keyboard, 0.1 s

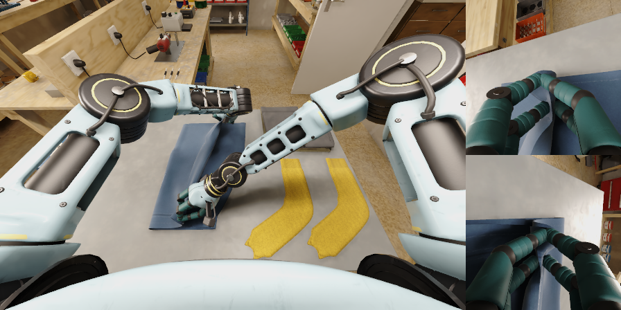R -143 471 125, -68 69 -26, -72 -70 0, 0, tips 19 -1 131, 19 7 134, -19 4 131, -19 -12 130. L -52 452 526, -34 73 59, 90 43 -1, 0, tips 19 2 131, 19 -7 133, -19 2 128, -19 19 130. Base. Head 0 55. Camera 663, 0 82 57, 100 0 0

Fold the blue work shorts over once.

R> d5 f1 j1 L> d5 f4 i1 e1 j2
